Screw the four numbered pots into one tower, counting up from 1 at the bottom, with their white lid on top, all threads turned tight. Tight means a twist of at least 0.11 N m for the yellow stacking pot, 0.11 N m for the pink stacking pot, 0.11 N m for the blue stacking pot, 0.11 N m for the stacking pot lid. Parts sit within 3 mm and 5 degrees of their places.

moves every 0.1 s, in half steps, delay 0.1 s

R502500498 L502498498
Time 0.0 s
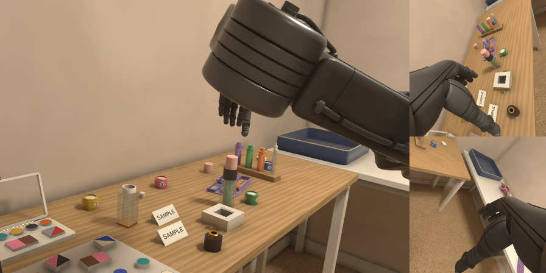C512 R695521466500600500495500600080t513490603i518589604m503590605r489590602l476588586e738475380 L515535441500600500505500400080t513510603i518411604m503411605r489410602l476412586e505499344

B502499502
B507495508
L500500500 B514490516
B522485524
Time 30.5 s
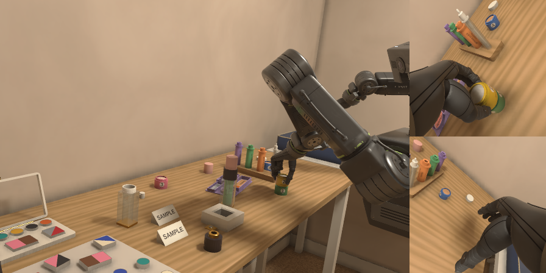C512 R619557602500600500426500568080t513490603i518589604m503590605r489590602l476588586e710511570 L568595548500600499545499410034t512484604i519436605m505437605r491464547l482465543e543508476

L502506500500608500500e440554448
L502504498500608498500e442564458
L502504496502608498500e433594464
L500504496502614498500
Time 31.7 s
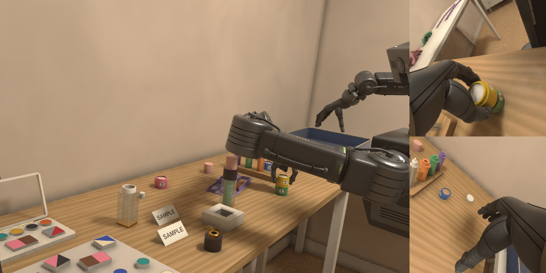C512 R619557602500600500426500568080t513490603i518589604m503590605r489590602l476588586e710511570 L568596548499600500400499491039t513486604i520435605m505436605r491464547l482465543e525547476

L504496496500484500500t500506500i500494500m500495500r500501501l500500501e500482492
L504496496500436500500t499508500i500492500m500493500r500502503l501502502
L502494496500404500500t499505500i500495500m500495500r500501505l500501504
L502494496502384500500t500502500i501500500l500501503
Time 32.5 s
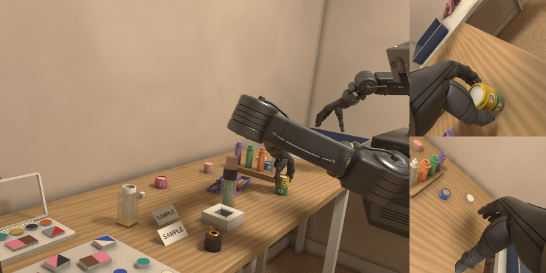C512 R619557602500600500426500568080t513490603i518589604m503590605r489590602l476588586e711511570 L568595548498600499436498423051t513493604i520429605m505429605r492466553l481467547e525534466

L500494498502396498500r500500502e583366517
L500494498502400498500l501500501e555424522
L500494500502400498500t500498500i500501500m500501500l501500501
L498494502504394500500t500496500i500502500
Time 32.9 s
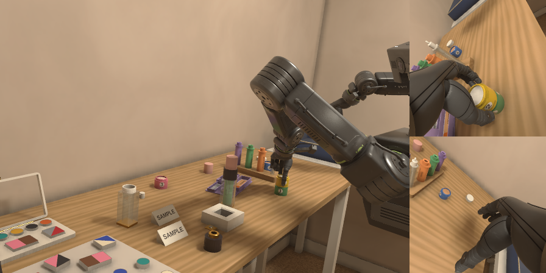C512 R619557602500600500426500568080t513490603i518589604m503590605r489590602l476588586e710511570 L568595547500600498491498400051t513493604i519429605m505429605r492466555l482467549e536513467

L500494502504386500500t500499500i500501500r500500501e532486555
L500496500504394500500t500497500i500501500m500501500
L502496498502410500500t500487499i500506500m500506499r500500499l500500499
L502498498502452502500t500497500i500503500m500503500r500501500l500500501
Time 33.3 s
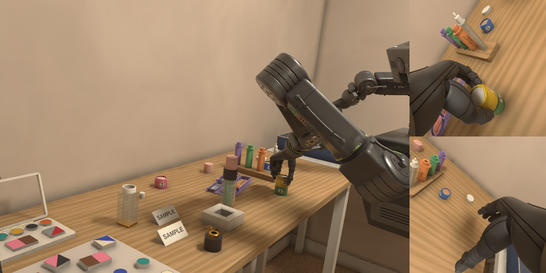C512 R619557602500600500426500568080t513490603i518589604m503590605r489590602l476588586e710511570 L568594548501600500549499413046t513489604i519431605m505430605r492466556l482467550e540511474

L500500498500500502500t500496500i500505500m500504500e502498504
L498502498500550500500t500497500i500503500m500502500l500500501e477510469
L498504498500586500500t501482497i500509499m500508499r500499498l500500498
R500498496 L500504500500604500500t502470491i499514497m499513496r500500497
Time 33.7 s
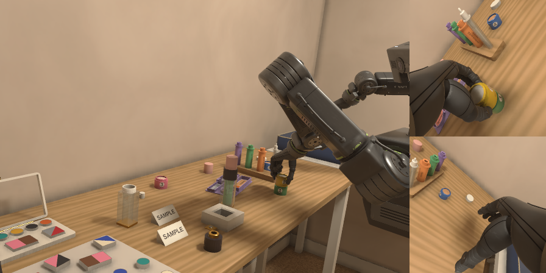C512 R619557602500600500426500568080t513490603i518589604m503590605r489590602l476588586e710510570 L568594548500600499548499412038t513485604i520435605m505434605r492467555l482467550e542510476

L500504500500608500500t503468489i499516497m499515496l501500498e460530451
L502504498500608500500t503467488i498518496m500517495r500500498l501499498e459540459
L502502498502608498500r500500498e443576464
L502502496502610498500r500500498l500500498
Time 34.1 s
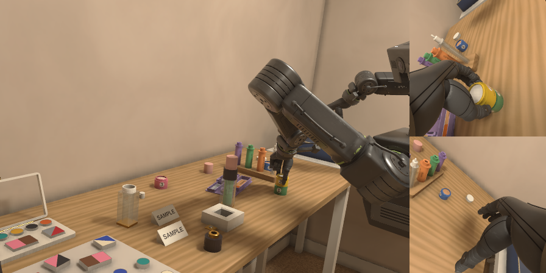C512 R619557602500600500426500568080t513490603i518589604m503590605r489590602l476588586e710511570 L568595548499600498489498401034t513482604i520435605m505435604r492466552l482466547e535514468

L500504496502614498500r500500498l500500498
L500504494502620498500
L502504496500624498500r500500498l500500498
L502504496500628496500e490596560
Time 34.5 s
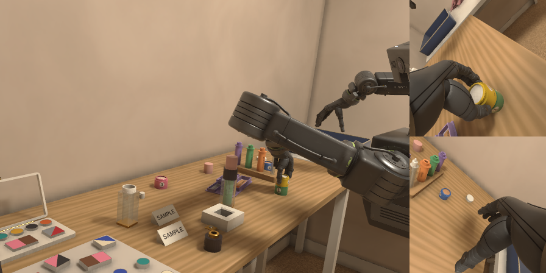C512 R619557602500600500426500568080t513490603i518589604m503590605r489590602l476588586e710511570 L568595548498600499432498426034t513482604i520436605m505435604r492466550l482466545e525532465

L502504498500628496500t503470489i498517496m499515496e509564580
L502504498500616496500t501485497i499508499m500507499
L502504498500596496500t500501500i500499500m501500500r500500501l500500501e523520571
L502504498500566498500m501499500
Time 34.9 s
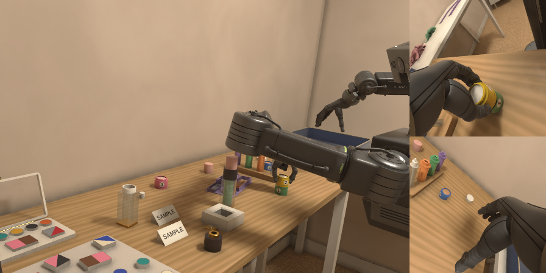C512 R619557602500600500426500568080t513490603i518589604m503590605r489590602l476588586e710511570 L568595548499600500401499486035t513483604i520435605m505435605r492467549l482466544e525545475

L500504498500538498500t500501500i500498500m500498500
Lt500501500i500498500m500498500
Lt500502500i500497500m500497500
Lt500510499i500493500m500493500r500500502l500500501
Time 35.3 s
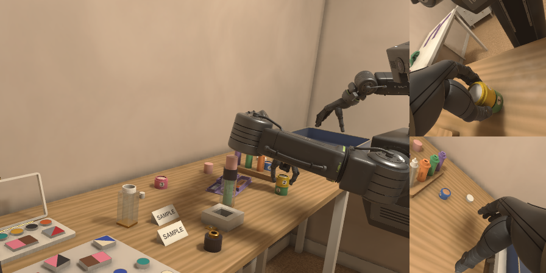C512 R619557602500600500426500568080t513490603i518589604m503590605r489590602l476588586e711511570 L568596548500600500400500508040t513486605i520433605m505432605r492467550l482466545e527546481

Lt500508500i500495500r500500503l500500502
Lt500505500i500499500m500497500r500500503l500500503
Li500501500m500501500r500499503
Rr500498500 Lr500499503
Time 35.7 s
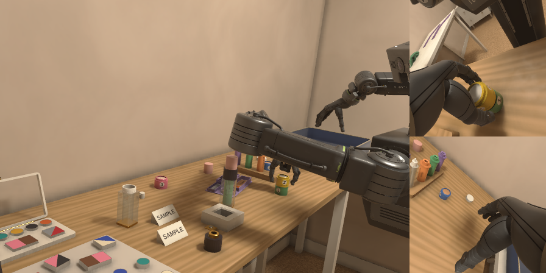C512 R619557602500600500426500568080t513490603i518589604m503590605r489590602l476588586e711511570 L568596548500600500400500508053t513493604i520429605m506427605r492467553l482466548e527546481

Ri501500500m501500500r500479500l501492504 Lt500499500r500500502l501501502
Ri502500500r501454487l503466504
Rm502500500r502450465l506448486
Rr502468455l505457464
Rr501490470l503479463
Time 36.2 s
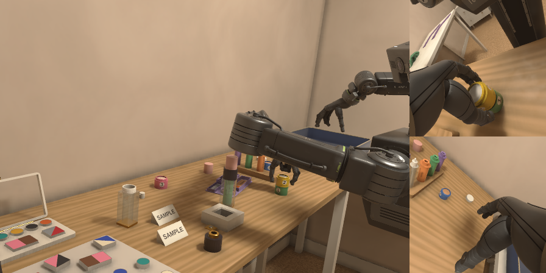C512 R619557602500600500426500568080t513490603i519589604m504590605r490544588l479553589e711511570 L568596548500600500400500508052t513493604i520429605m505428605r492466555l482467550e527546481

Rr501499487l500497477
Rr500500496l500500494
Rr500500498l501500498
R500498496496502504500r500500498l500500499
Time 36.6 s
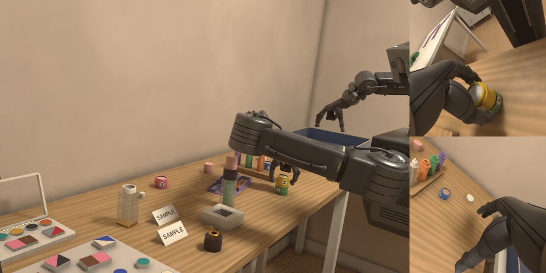C512 R619557602500600500426500568080t513489603i520589604m505590605r492534557l482532552e711511570 L568596548500600500400500508051t513493604i520429605m505428605r492466555l482467550e527546481

R498496490488508512500r500500499l500500499
R493492482475518525500e516516501
R489486472457528538500l500501499e524526501
R483478465440536550500e532538503
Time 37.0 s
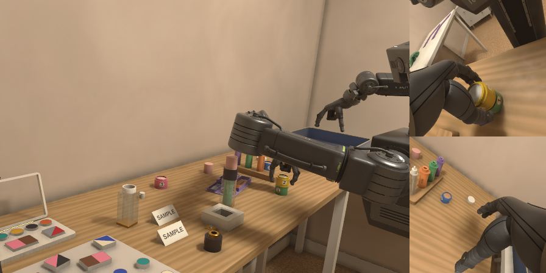C512 R618556600492599492431500572080t513489603i520589604m505590605r492534556l482532551e712512570 L568596548500600500400500508051t513493604i520429605m505428605r492466555l482467550e527546481

R477464459420544563500e538554509
R470448453400550572500e542566513
R466428451379554578500e541580519
R466408453357554581500
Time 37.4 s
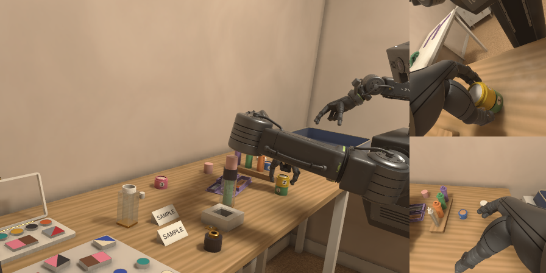C512 R613550592453577457448515584080t513489603i520589604m505590605r492534556l482533550e718520571 L568596548500600500400500508051t513493604i520429605m505428605r492466555l482467550e527546481

R469388459335548582500
R473374469315540577500e513608540
R477368481294524567500e496610550
R482370491278504556500e478610559
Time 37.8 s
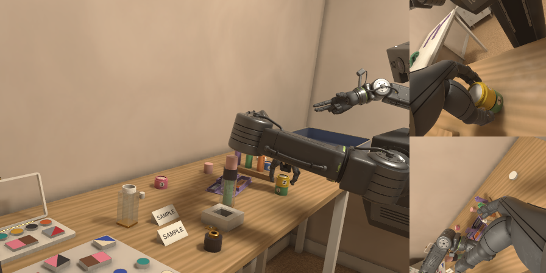C512 R607529586419492442451564559080t513489603i520589604m505590605r492534556l482533550e723535575 L568596548500600500400500508051t513493604i520429605m505428605r492466555l482467550e527546481

R478380497265482542500e454602570
R468396499259462526500e433588574
R446414500252442511500e409568579 Le502500502
R420436501254430495500e389542580 Le502500502
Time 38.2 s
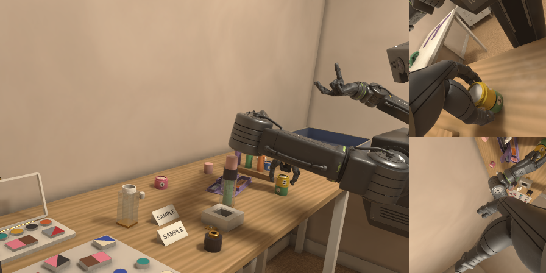C512 R603507587432427499434561456080t513489603i520589604m505590605r492534556l482533550e718551585 L568596548500600500400500508051t513493604i520429605m505428605r492466555l482467550e527546481

R392460496261428478500
R365490487277436462500
R353522471296452443500
R354554451317470424500e373422534
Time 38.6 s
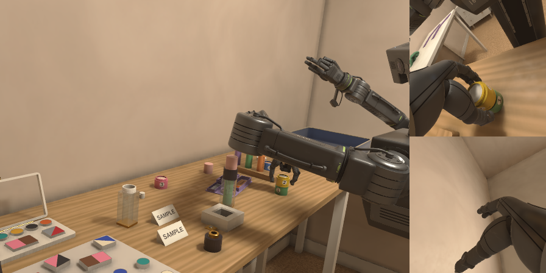C512 R585503590416474547464462415080t513489603i520589604m505590605r492534556l482533550e699556597 L568596548500600500400500508051t513493604i520429605m505428605r492466555l482467550e527546481

R370582433341488412500e382396514
R397598420365504403500e398382498
R433606414386520398500e411376481
R467604421406534399500e425376467
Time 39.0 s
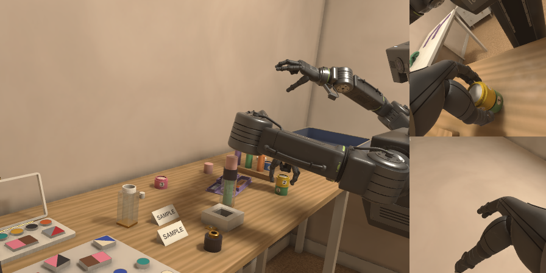C512 R564518579420554527440427467080t513489603i520589604m505590605r492534556l482533550e679542601 L568596548500600500400500508051t513493604i520429605m505428605r492466555l482467550e527546481

R500596432425546405500e440378454
R524582447443554412500e454386446
R541564461457558423500e464398443 L502498498
R547546472470556435500e474412445
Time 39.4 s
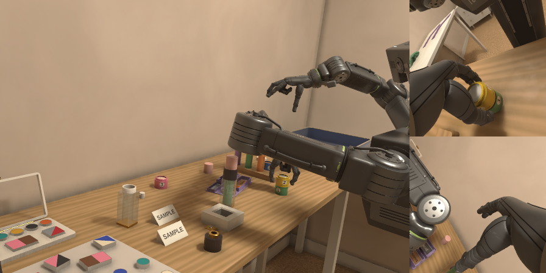C512 R565536568465593508407464512080t513489603i520589604m505590605r492534556l482533550e669522595 L568596548500600500400500508051t513493604i520429605m505428605r492466555l482467550e527546481

R547532480478550449500e480428449
R542520487487542460500e486444456
R534512491491532472500e491462468
R522504495495520482500
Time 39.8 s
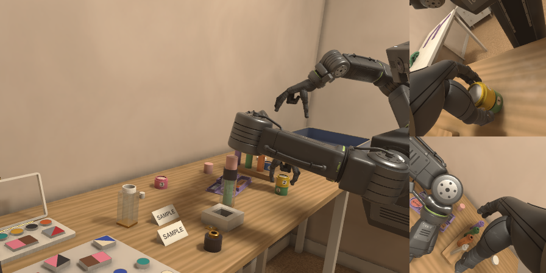C512 R573542565494600501409494541080t513489603i520589604m505590605r492534556l482533550e666509587 L568596548500600500400500508051t513493604i520429605m505428605r492466555l482467550e527546481

hold
R504500498
R502500498
hold
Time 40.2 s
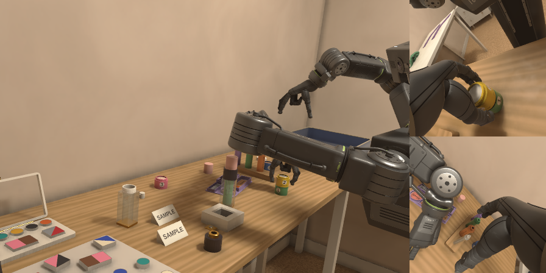C512 R575542565500600499411500547080t513489603i520589604m505590605r492534556l482533550e665507584 L568596548500600500400500508051t513493604i520429605m505428605r492466555l482467550e527546481

R502498498502500500500
R502500498t500501500i500497501m500499500 Lt500501500i500499500m500499500
R506510496494502504500 L502486498500492500500
R510526494484502509500t500510503i500493502m500495501r500500499l500500499 L502466498500480500500
R516548493473504515500t500507501i500496500m500497500r500499500l501500500 L498440498500468502500t500502500i500498500m500499500e497460472
R518568495465506519500t500507501i500495500m500495500r500499500 L494420498500458500500t500501500i500499500
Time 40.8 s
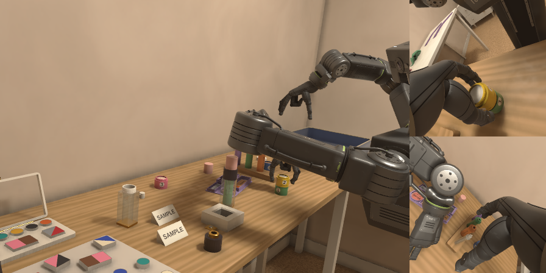C512 R575544564498600497412500547080t513492604i520585605m505588605r492534555l482533550e666508585 L568594548500600500400500505053t513493604i520428605m505427605r492466555l482467550e527545481

R518586497461506521500i500495499m500491499r500500501 L474414495500452500500t500503500i500497500m500498500
R516596499457506524500t500503500m500490500e550576544 L450420494500450500500i500498500
R514604500457506524500i500496500m500495500 L422438491500448500500
R512606500457508526500t500503499i500497500m500497500 L404458489500448500500
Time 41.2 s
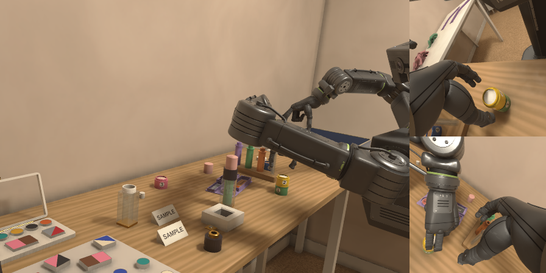C512 R578556563486596477413500550066t513499605i520578605m505578605r492533556l483533550e673518593 L564581547500600500402500479057t513496604i520425605m506426605r492466555l482467550e526537473

R510606500457508526500t500503500 L394476488500448500500e488492444
R508606500457508526500t500503500i500497500m500497500r500500499 L388488488500450500500e490496448
R506598500457506528500t500501500i501500500m500499500 L388496488500450500500e492498454
R506590500459506527500 L388498488500450500500e493504460
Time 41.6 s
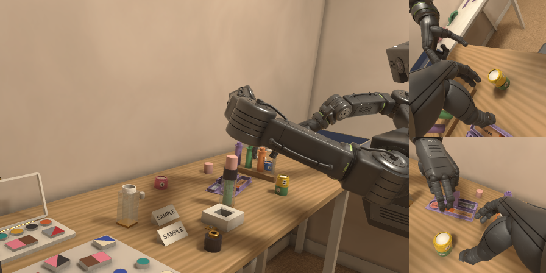C512 R578573563471585455416500554059t513503605i520575605m505575605r492534556l483533550e681532598 L548576546500600500412500452058t513496604i520425605m506425605r492466555l482467550e524535464

R506574502461506525500i500501500 L388498488500448500500e495504464
R506560502465506523500 L387498486500448502500e495504470
R506540500475504517500 L387500486500448502500e497500476
R504522498 L388500488500450502500
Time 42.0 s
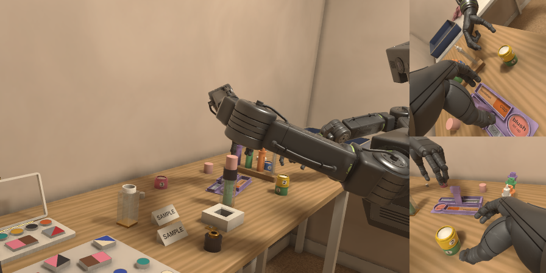C512 R579586563458567439417500556059t513503605i520575605m505575605r492534555l483533550e687546601 L529576545501600500430500429058t513496604i520425605m506425605r492466555l482467550e523536457

R502508498 L388500488500450500500
L388498488500450502500
L388498488500448502500
L390498488500448502500
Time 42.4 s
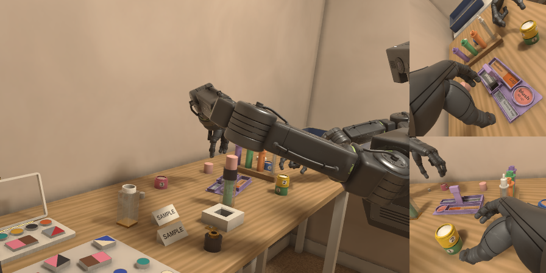C512 R579589563455562435418500557059t513503605i520575605m505575605r492534555l483533550e688550601 L510576543501600500453500412058t513496604i520425605m506425605r492466555l482467550e522536454

L390500488500448502500e500500512
L390502488500448502500e501500520
L390510490500448502500e501504526
L394520490500448502500e499512530
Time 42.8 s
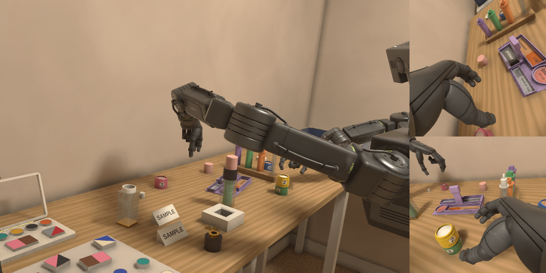C512 R579589563455562436418500557059t513503605i520575605m505575605r492534555l483533550e688550601 L492576541501600500481500402058t513496604i520425605m506425605r492466555l482467550e522537455

L408534491500450502500e499516526
L426548493500450502500e499516516
L452552496500452502500
L472552497500458502500
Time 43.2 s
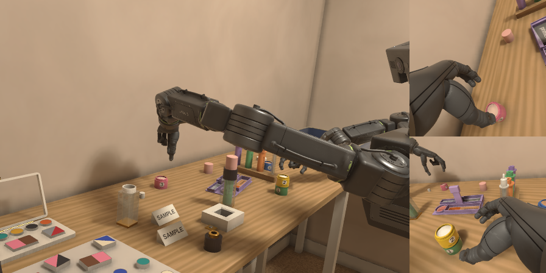C512 R579589563455562436418500557059t513503605i520575605m505575605r492534555l483533550e688550601 L476581540501600500510499400058t513496604i520425605m506425605r492466555l482467550e522539459

L488540498500470502500
hold
hold
L502500500502498500500
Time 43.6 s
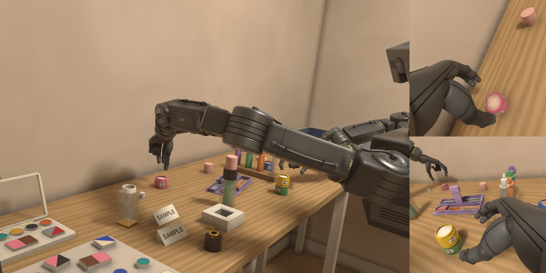C512 R579589563455562436418500557059t513503605i520575605m505575605r492534555l483533550e688550601 L472588539500600499529499404058t513496604i520425605m506425605r492466555l482467550e522540458

hold
hold
hold
hold
R502498498 L504500500
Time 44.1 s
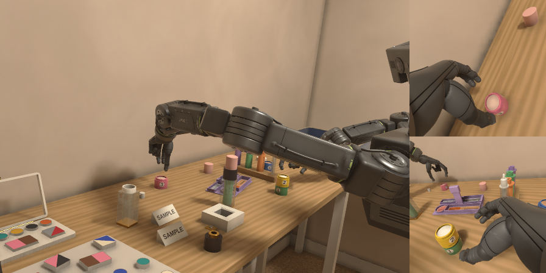C512 R579589563455562436418500557059t513503605i520575605m505575605r492534555l483533550e688550601 L472588540500600500530500405058t513496604i520425605m506425605r492466555l482467550e522540458

hold
hold
R502498498
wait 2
R489518478 L500516498498500500500
R475538459t500503500i500497500m500497500 L498536498t500497500i500503500m500503500
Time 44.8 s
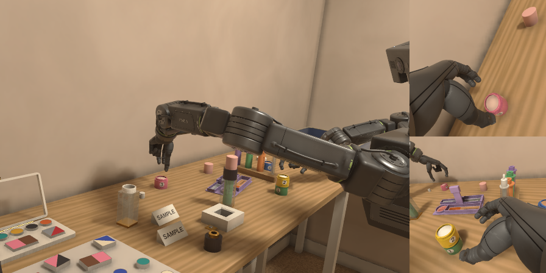C512 R579589563455562435418500557059t513503605i520575605m505575605r492534555l483533550e688550601 L472588540500600500530500405058t513496604i520425605m506425605r492466555l482467550e522540458

R460558439i500498500m500498500 L496556498t500495500i500502500m500502500
R452564432t500515499i500492500m500493499r500500499l500500499 L494562498t501484499i500508500m500507500r500500498l500500499
R456558438t500501500i500499500m500499500r500501500l499500500 L498556498t500497500i500502500m500501500r499500500l500500501
R466546447t500513499i500492500m500492499r500500499l500500499 L500544498t501487499i499508500m500508500r500500499l500500499
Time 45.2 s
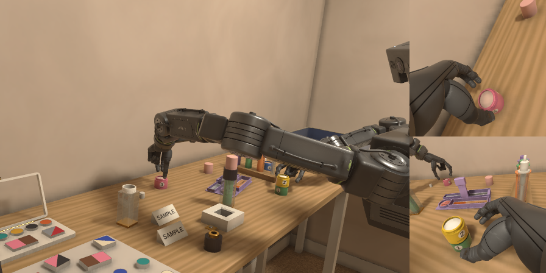C512 R573597555456562436418500557051t513508605i520572605m505572605r492534555l483533550e678557603 L471596540500600499530499405049t513490604i520428605m505428605r492466555l482467550e521543458

R481528467t500496500i500501500m500501500r500500501l500500501 L502526498t499506500i500499500m500499500r500500501l500500501
L504512498
Rt500493500 Lt499509500i501497500
Rt500503500i500497500m500497501 Lt500497500i500503500m500503500
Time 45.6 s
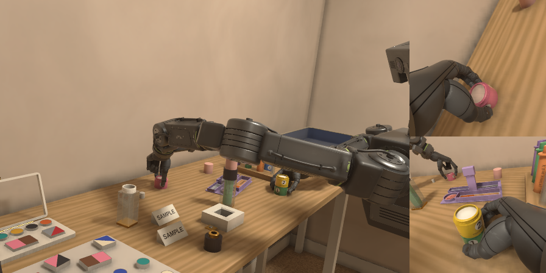C512 R569603548455562435418500557045t513511604i520569605m505569605r492534555l482533550e670564604 L471602539500600499530499405045t513489604i520431605m505431605r492467555l482467550e520546459

Ri500495500 L502498500i500505500m500505500
Rt500506500i500495500m500495500 Li500505500
Rt500504500i500495500m500495500 Lt500495500i500505500m500505500
Rt500504500i500495500m500495500 Li500505500m500504500
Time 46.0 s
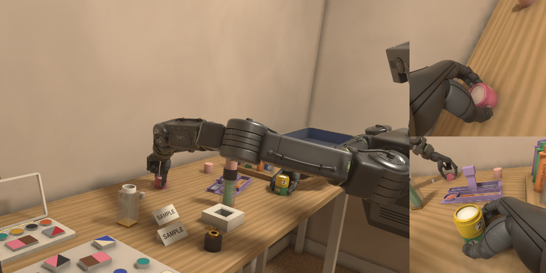C512 R569603548455562436418500557040t513514604i520566605m506567605r492534556l482533550e670564604 L471602540500600499530499405040t513487604i520435605m505434605r492466555l482467550e520546459

Rt500501500i500499500m500499500 Lt500501500i500501500m500500501
Rt500514498i499495499m499494498r500500498l500500499 Lt501487498i499506499m500505499r500500499l500500499
Rt502527493i499489498m499489496l500500498 Lt502474494i499511498m499511497r500500498l501500498
Rt503534488i499484496m499484495r500500497l501500498 Lt503465488i498517496m499516494r500500497
Rt502525493i499488498m500488497l501500498 Lt503468489l501500498
